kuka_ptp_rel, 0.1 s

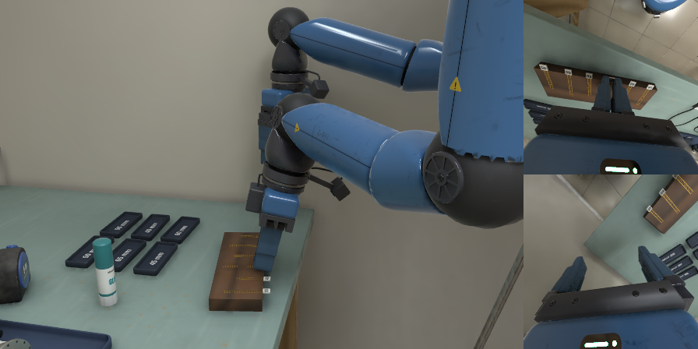R joints -22 24 80 0 -104 22, 545 -30 140, 0 0 -100, 0 100 0, 94. L joints -18 -6 99 -12 -88 65, 417 152 34, 15 16 -97, -73 69 0, 9. Torso joints 772. Camera -86 625 401, 69 -65 -32, -68 -73 0

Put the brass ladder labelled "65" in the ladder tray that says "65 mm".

L: PTP_REL {A1 0.01, A2 -0.02, A3 0.72, A4 0.00, A5 -0.69, A6 -0.15}
L: GRIP(6.4)
